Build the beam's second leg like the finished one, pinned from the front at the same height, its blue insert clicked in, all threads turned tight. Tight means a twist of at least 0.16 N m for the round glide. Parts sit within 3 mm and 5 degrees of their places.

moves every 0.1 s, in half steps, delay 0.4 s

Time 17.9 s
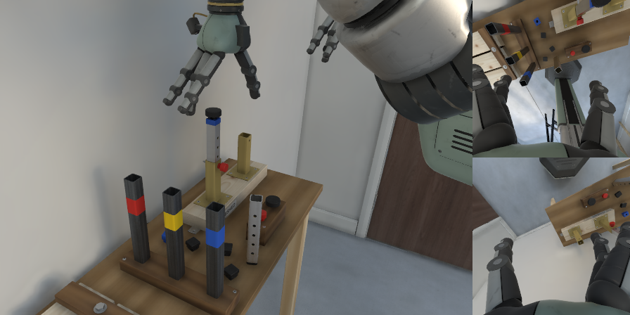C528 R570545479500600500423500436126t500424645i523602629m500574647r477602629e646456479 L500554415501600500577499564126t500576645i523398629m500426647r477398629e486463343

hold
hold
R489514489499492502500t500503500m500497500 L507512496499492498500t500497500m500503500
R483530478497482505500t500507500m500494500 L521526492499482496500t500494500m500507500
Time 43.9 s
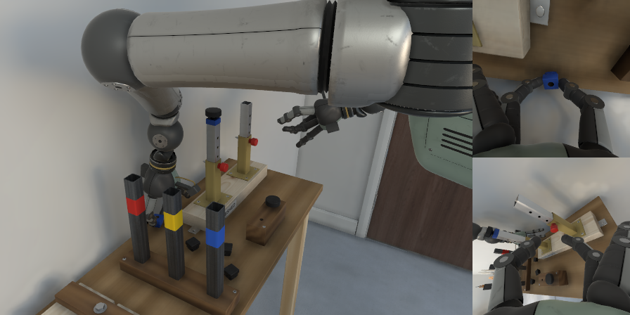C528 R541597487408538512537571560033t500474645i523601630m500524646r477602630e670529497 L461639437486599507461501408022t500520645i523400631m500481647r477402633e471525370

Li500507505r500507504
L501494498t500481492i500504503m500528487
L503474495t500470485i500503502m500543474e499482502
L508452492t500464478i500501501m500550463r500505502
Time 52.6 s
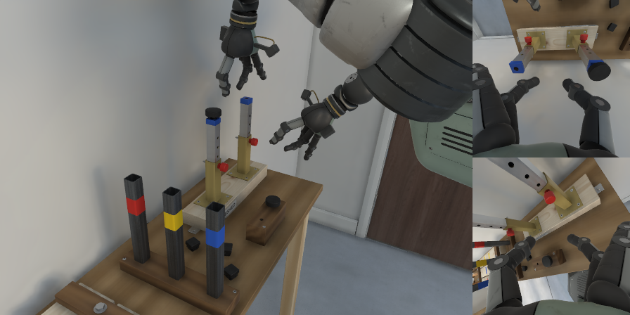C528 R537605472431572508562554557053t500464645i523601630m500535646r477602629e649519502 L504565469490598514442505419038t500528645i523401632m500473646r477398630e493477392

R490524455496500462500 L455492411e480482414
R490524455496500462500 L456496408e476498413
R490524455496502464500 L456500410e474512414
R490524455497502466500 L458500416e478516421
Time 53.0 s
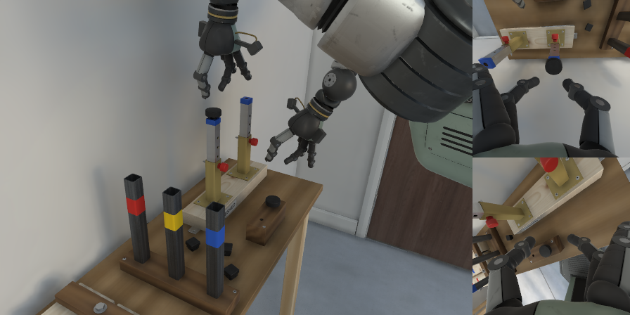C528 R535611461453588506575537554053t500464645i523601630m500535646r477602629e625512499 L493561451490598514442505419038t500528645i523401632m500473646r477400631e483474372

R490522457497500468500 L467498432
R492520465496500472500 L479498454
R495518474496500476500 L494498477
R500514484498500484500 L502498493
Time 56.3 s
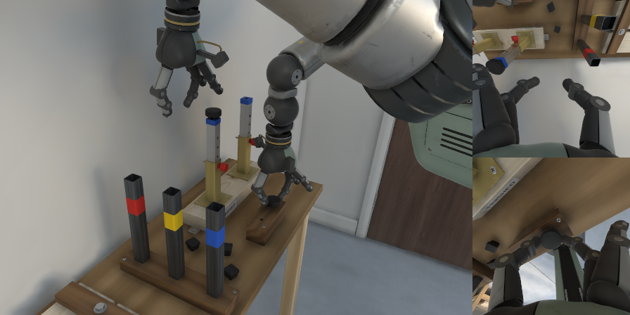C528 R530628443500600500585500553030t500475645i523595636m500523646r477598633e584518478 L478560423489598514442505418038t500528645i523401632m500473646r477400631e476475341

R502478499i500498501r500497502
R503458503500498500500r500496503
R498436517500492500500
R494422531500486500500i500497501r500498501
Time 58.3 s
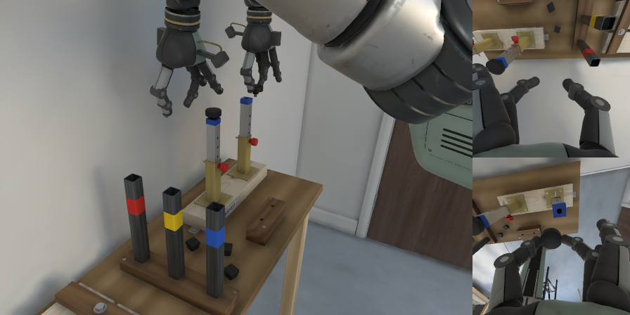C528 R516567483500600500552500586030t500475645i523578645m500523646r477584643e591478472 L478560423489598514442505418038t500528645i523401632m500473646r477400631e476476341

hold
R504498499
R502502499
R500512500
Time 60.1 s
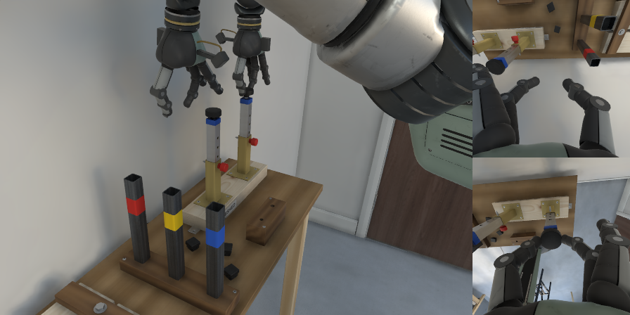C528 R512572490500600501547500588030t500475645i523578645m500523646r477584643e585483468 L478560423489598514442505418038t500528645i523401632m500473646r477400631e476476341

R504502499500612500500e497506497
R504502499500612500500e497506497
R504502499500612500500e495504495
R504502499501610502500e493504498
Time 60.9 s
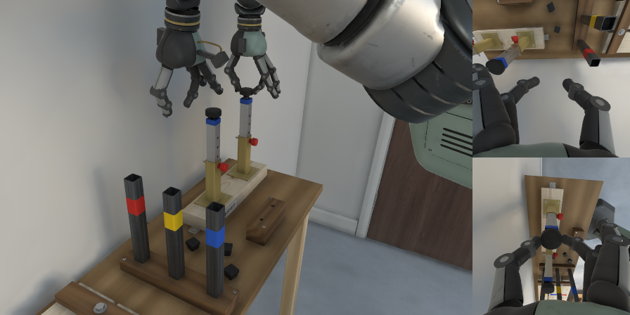C528 R512572490500600500590500456030t500475645i523578645m500523646r477584643e584486470 L478560423489598514442505418038t500528645i523401632m500473646r477400631e476475341

R502502499501612502500e493506498
R504500499502608501500e495504497
R504500501502610499500e495506495
R504500501500608500500e493506496
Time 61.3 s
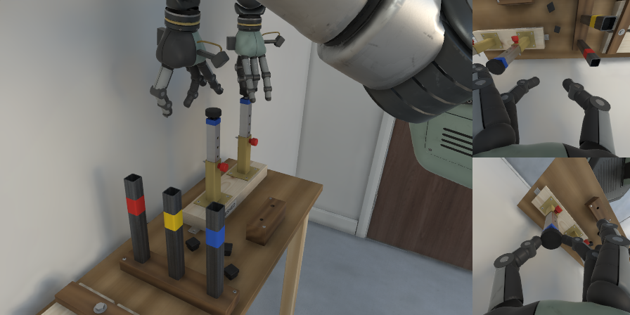C528 R512572490500600500531500405030t500475645i523578645m500523646r477584643e584486470 L478560423489598514442505418038t500528645i523401632m500473646r477400631e476475341

R504500499501610502500e493504498
R504500499501610502500e495502497
R504500499500610500500e495504495
R504500501500608500500e493506496
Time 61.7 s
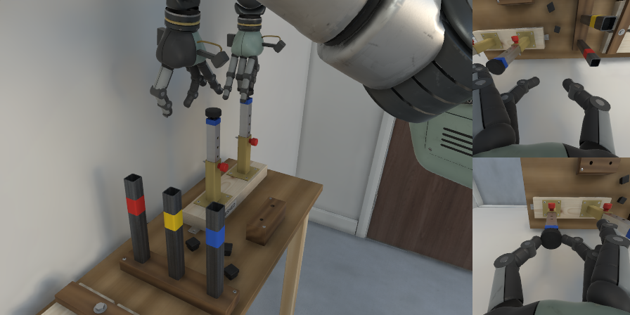C528 R512573490500600500452500412030t500475645i523578645m500523646r477584643e584486470 L478560423489598514442505418038t500528645i523401632m500473646r477400631e476475341

R504500499500610500500e493508498
R504500499500610500500e495506497
R504500499500608500500e496502495
R504500499502608499500
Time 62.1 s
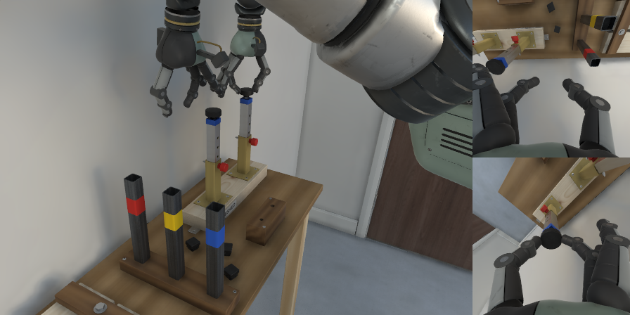C528 R512573490500600500403500475030t500475645i523578645m500523646r477584643e585486470 L478560423489598514442505418038t500528645i523401632m500473646r477400631e476475341

R504500499502604499500t500513496m500480493r500504498
R504500499501578502500t500504499m500493498r500501499
R504500501501550502500t500499500m500501500r500499500
R504500499500524500500r500499501
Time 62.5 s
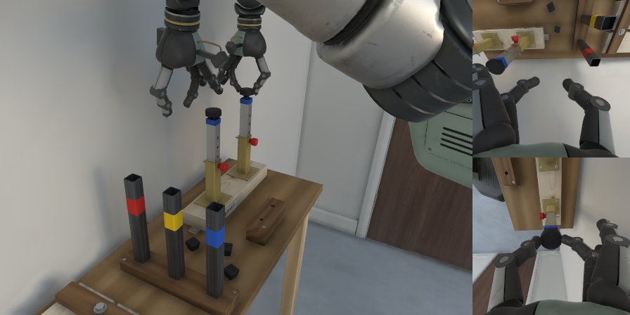C528 R512573490500600500415500553030t500475645i523578645m500523646r477584643e585486470 L478560423489598514442505418038t500528645i523401632m500473646r477400631e476475341

R504500499m500501500
Rt500499500
Rt500497500i500504498m500503500r500502499
Rt500493500i500511494m500507500r500508495
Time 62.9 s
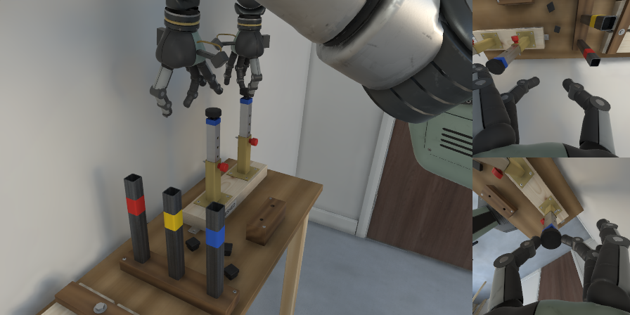C528 R512573490500600501459499591032t500474645i523578645m500524646r477585643e584490472 L478560423489598514442505418038t500528645i523401632m500473646r477400631e476475341

Rt500490500i500516491m500509500r500509494
R506498498t500494500i500516490m500506500r500512491
R508498498i500514490e499496498
Ri500509493r500505496
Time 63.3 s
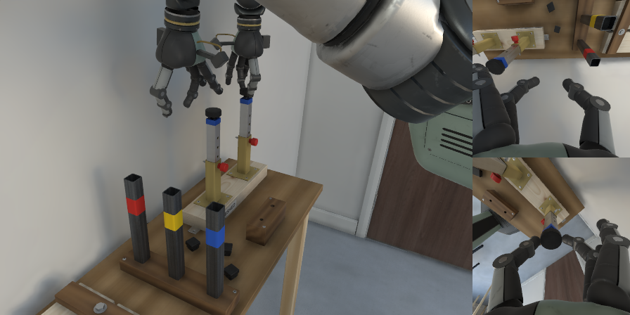C528 R512573490500600501463499593035t500472645i523579645m500525646r477585642e584490472 L478560423489598514442505418038t500528645i523401632m500473646r477400631e476475341

Ri500506495r500504497
Ri500504497r500504497
hold
R504500499500476500500r500504496
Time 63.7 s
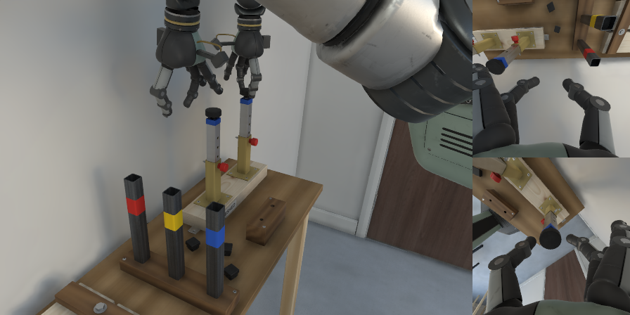C528 R512573490500600501463500593050t500465645i523596635m500533646r477596635e585490472 L478560423489598514442505418038t500528645i523401632m500473646r477400631e476475341

R504500499500434500500
R504498499500406500500r500504496
R504496499500398500500e498480486
R506498498498394501500r500504496
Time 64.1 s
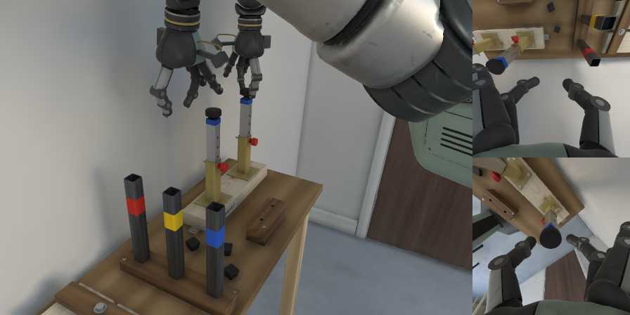C528 R512573490500600501463499593050t500465645i523603629m500533646r477599633e585489472 L478560423489598514442505418038t500528645i523401632m500473646r477400631e476475341

R506498500500394500500e498476484
R504500501500392500500
R504500499500394500500e493496491
R504498499500396500500e493508498
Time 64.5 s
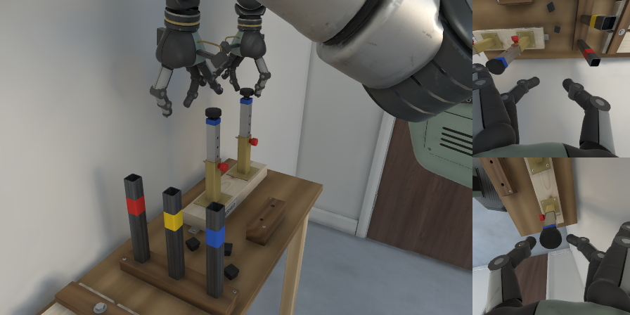C528 R512573490500600501416499554050t500465645i523603629m500533646r477599633e585486471 L478560423489599513442505418038t500528645i523401632m500473646r477400631e476475341

R504498499500396500500r500504496
R504500501500396500500e493504496
R504498499500394500500e494510500
R504498499500392500500e494510500
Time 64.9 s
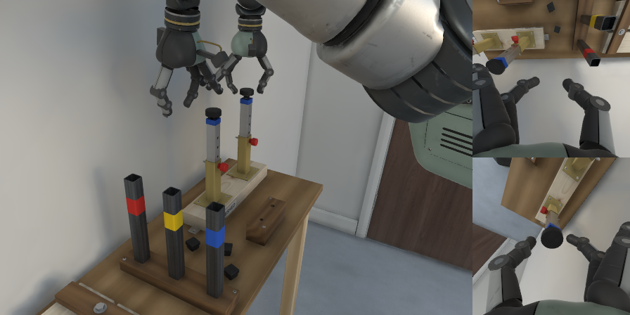C528 R512573490500600501403500478050t500465645i523603629m500533646r477598633e585481468 L478560423489598514442505418038t500528645i523401632m500473646r477400631e476475341

R504498499500394500500r500504496e493506498
R504500499499396498500e492504494
R506500498500394500500e493502496
R504498499500392500500e495504497
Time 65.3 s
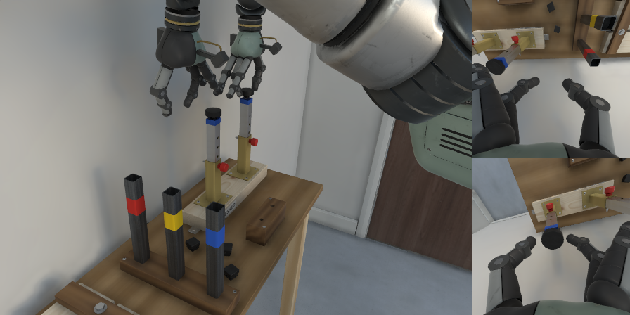C528 R512573490500600501447500415050t500465645i523603629m500533646r477598633e586481468 L478560423489598514442505418038t500528645i523401632m500473646r477400631e476475341

R504498499500394500500r500504496e495506497
R504498499500396500500e493506496
R504498499500394500500e493506498
R504498499500392500500e495504497
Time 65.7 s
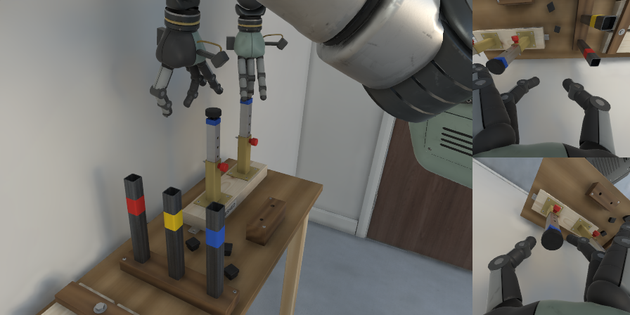C528 R512573490500600500523500403050t500465645i523603629m500533646r477598633e586481468 L478560423489598514442505418038t500528645i523401632m500473646r477400631e476475341

R504500499500392500500r500504496e495504497
R504498499500394500500t500503500m500497500r500505496e495502495
R504496499500394500500t500505500m500495500e493504496
R504498499500394500500e493506498
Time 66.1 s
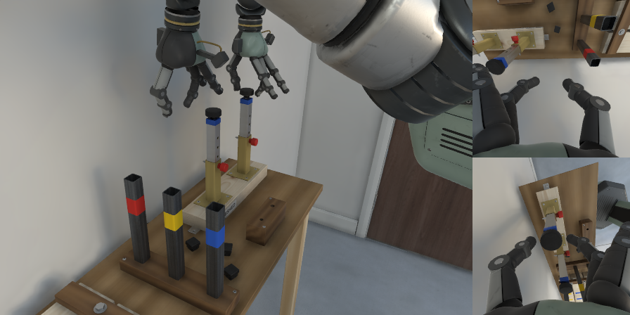C528 R512573490500600501585500447050t500465645i523603629m500533646r477598633e586481468 L478560423489598514442505418038t500528645i523401632m500473646r477400631e476475341

R504500499500394500500t500505500m500495500e493506498
R504498501500396500500t500505500m500495500e495506497
R504498501500394500500t500505500m500495500
R504498499500416500500t500505500m500495500
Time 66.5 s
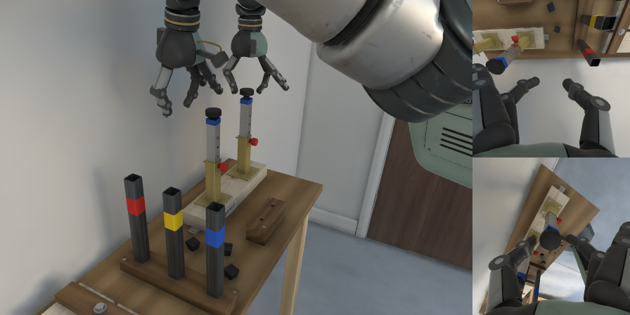C528 R512573490500600501597500525047t500467645i523603629m500531646r477600632e586481468 L478560423489598514442505418038t500528645i523401632m500473646r477400631e476475341

R505498496500454500500t500505500m500495500
Rt500503499m500495499
R504498501500502500500t500509497i500497502m500485495r500498501
R504498501500530500500t500515495i500494505m500476491r500495504
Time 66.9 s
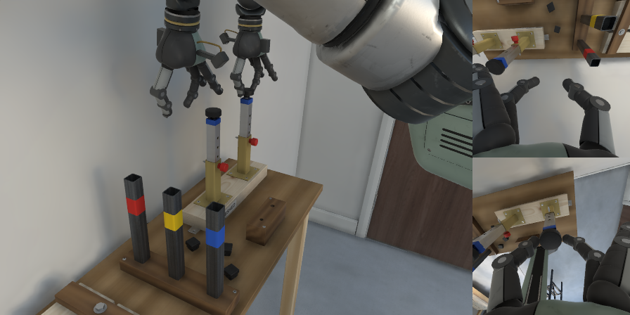C528 R512573490500600501551500586036t500472645i523603629m500525646r477602630e586480467 L478560423489599513442505418038t500528645i523401632m500473646r477400631e476476341

R504498499500572500500t500517494i500493505m500475490r500492506
R504498499501602502500t500518494i500494505m500475490r500494505
R504498499501612502500i500494505m500475490r500496503
R504498499500610500500i500493505
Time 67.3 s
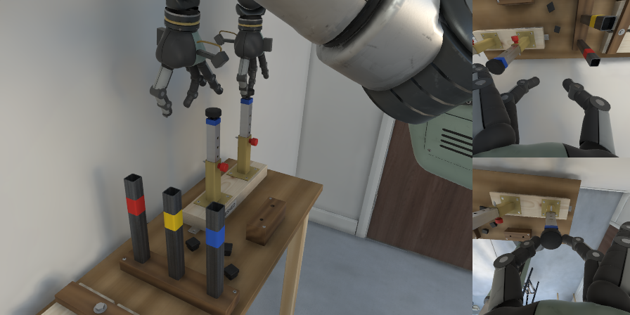C528 R512573490500600501533499595032t500474645i523602630m500524647r477601631e586479466 L478560423489598514442505418038t500528645i523401632m500473646r477400631e476476341

R504496499500610500500r500499500
R504496499500612500500i500493504e492518502
R504498499500610500500i500493504r500499500e495506497
R504498499501610502500i500493504e495502497
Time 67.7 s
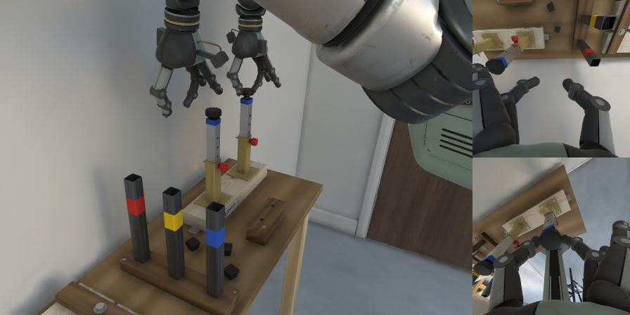C528 R512573490499600501584500554030t500474645i523595635m500522646r477590639e586483470 L478560423489598514442505418038t500528645i523401632m500473646r477400631e476476341

R504496499501610502500i500493504e493502496
R504496501500612500500e496502495
R504496501500614500500e495502495
R504496499502612499500e494502493
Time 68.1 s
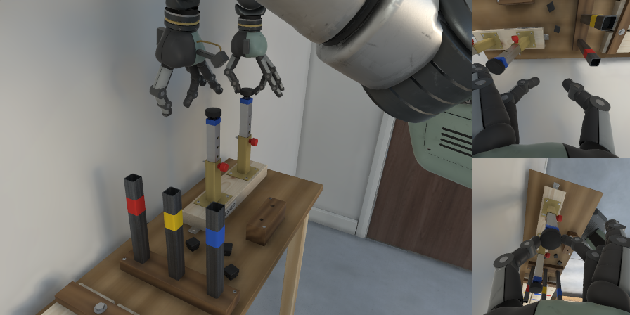C528 R512573490500600500597500474030t500474645i523587641m500523646r477585642e585486471 L478560423489598514442505418038t500528645i523401632m500473646r477400631e476475341

R504498499502614499500e494504493
R506498498501612502500e496506499
R506496500501612502500e498504501
R506498500500612500500e495502495
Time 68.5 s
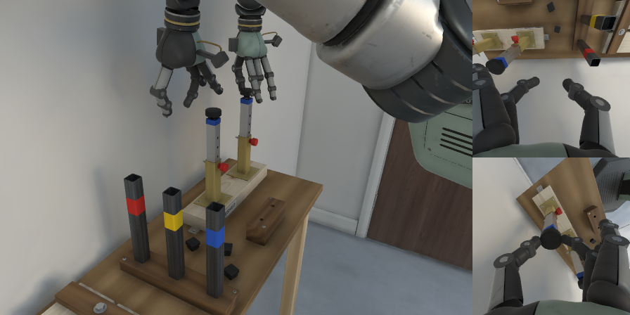C528 R512573490500600500547500412030t500475645i523581644m500523646r477584643e585486471 L478560423489598514442505418038t500528645i523401632m500473646r477400631e476475341

R504498501500610500500e492504494
R504496499502614499500e495506495
R504496499502612499500e495504495
R506498498500612500500e495502495
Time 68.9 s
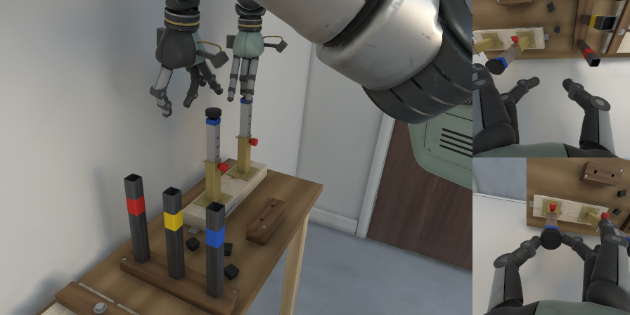C528 R512573490500600500465500406030t500475645i523580644m500523646r477584643e585486471 L478560423489599514442505418038t500528645i523401632m500473646r477400631e476475341

R506498498500612500500e495504495
R506496500502610499500e495506495
R504496499502610499500e494504493
R504498499500610500500
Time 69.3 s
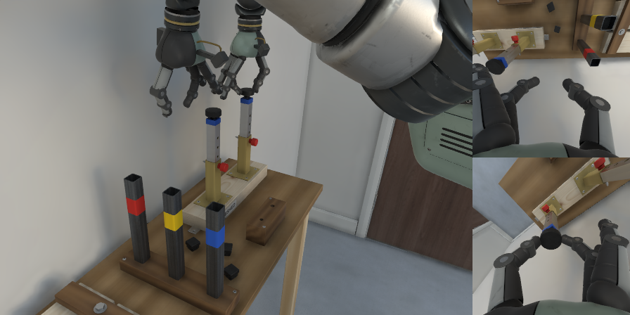C528 R512573490500600500407500462030t500475645i523580644m500523646r477584643e585486471 L478560423489598514442505418038t500528645i523401632m500473646r477400631e476475341

R506496498500612500500e491514498
R506498498500596500500t500509498m500487496r500503498e495506497
R504496499501566502500t500501500m500499500r500501500
R504496499500536500500t500499500m500501500
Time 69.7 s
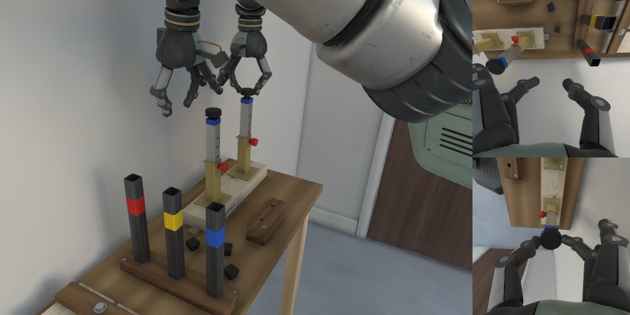C528 R512573490500600501410499543030t500475645i523580644m500523646r477584643e585486471 L478560423489599513442505418038t500528645i523401632m500473646r477400631e476475341

hold
Rt500499500m500500499
Ri500501499m500501500
Rt500495500i500505497m500505500r500504497
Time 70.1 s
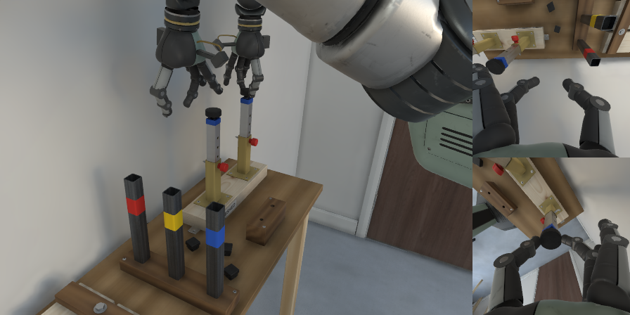C528 R512573490500600501457499590032t500474645i523580644m500523646r477583644e585487472 L478560423489598514442505418038t500528645i523401632m500473646r477400631e476475341

Rt500491499i500513492m500509500r500511493
Rt500493500i500515491m500507500
Rt500496500i500515490r500511492
Ri500511492r500509493
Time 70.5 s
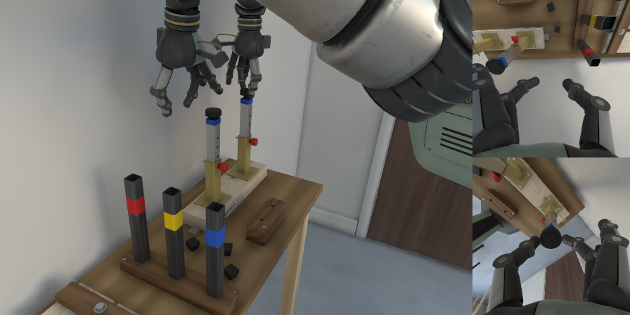C528 R512573490500600500463500593035t500472645i523580644m500525646r477584643e585488471 L478560423489598514442505418038t500528645i523401632m500473646r477400631e476475341

Ri500507494r500508494
R506500498501496502500i500504496
R506500498500462500500i500502498r500503497
R504498499500420500500
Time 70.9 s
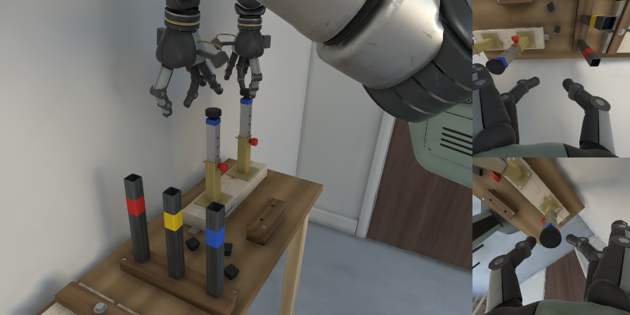C528 R512573490500600500462500593049t500466645i523596634m500532646r477595635e585488471 L478560423489598514442505418038t500528645i523401632m500473646r477400631e476475341

R503498497500398500500i500502498r500503497e496478485
R504498499500394500500i500504496
R506498498500394500500
R506498498498396501500i500503498
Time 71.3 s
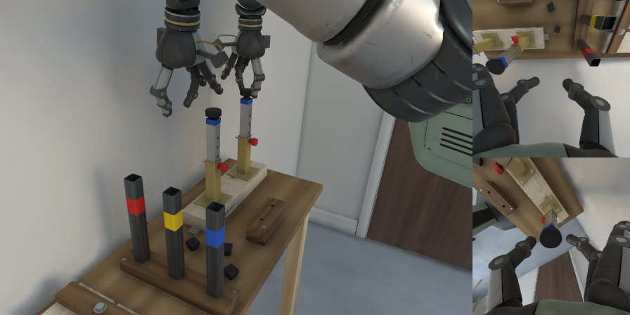C528 R512573490500600500445500583049t500465645i523599632m500533646r477600631e585488472 L478560423489598513442505418038t500528645i523401632m500473646r477400631e476475341

R504498501498396501500e493498491
R504500501500396500500i500504496e493508496
R504500499500392500500i500502498e493508498
R504498499500392500500i500502498e493506498
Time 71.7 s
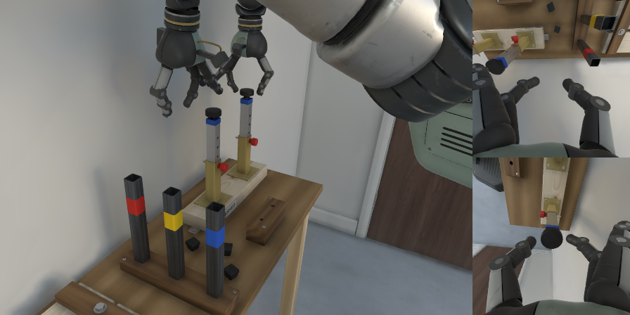C528 R512573490500600501402500519049t500465645i523599633m500533646r477600631e586482469 L478560423489598514442505418038t500528645i523401632m500473646r477400631e476475341

R504498499500394500500e493504496
R504500499500394500500e493506496
R504498499500396500500e493506496
R504498499500396500500e493506498
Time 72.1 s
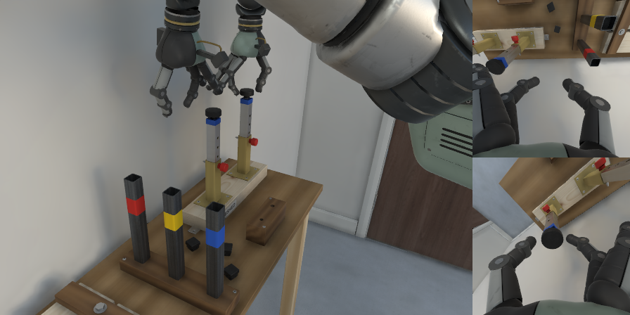C528 R512573490500600500417500444049t500465645i523602630m500533646r477600631e586481468 L478560423489598514442505418038t500528645i523401632m500473646r477400631e476475341

R504498499500394500500e493504496
R504500499500394500500e495504495
R504498499500392500500e495504495
R504496499500394500500e495504497
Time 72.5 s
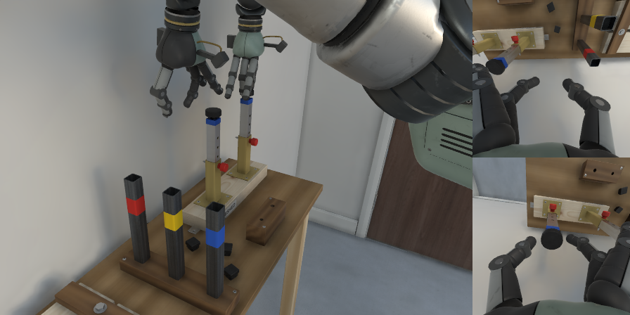C528 R512573490500600500482500402049t500465645i523603629m500533646r477600631e586481468 L478560423489598514442505418038t500528645i523401632m500473646r477400631e476475341

R504498499500394500500e493504498
R504500499500394500500e493506498
R504500501500394500500e493506498
R504498499500396500500t500501500m500499500r500502498e493506496
